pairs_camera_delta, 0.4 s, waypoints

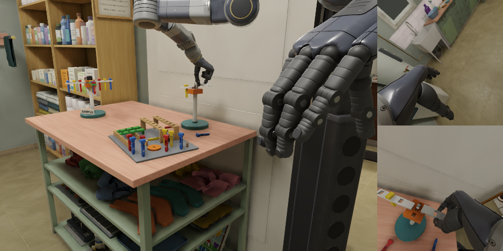R 64 -203 1327, -8 88 46, 87 -16 47, 7, tips 15 31 124, 16 63 125, 7 45 63, -10 43 56, -22 42 51. L 134 7 281, 0 96 29, 96 -8 26, 96, tips 15 12 123, 21 -106 124, 4 -106 125, -13 -107 122, -28 -104 102. Base. Camera 1215, 0 -96 -28

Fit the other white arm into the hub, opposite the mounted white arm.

R: position x=+0 y=+23 z=+7 rotation rx=-0.4 ry=+0.4 rz=-0.3 grip=-7 thumb thumb_x=+1 thumb_y=+12 thumb_z=-4 index index_x=+1 index_y=-12 index_z=-4 middle middle_x=+0 middle_y=+0 middle_z=+0 ring ring_x=+0 ring_y=+0 ring_z=+0 little little_x=+0 little_y=+0 little_z=+0 | L: position x=+0 y=+0 z=+0 rotation rx=+0.0 ry=+0.0 rz=+0.1 | base forward=+0 left=+0 turn_left=+0.0
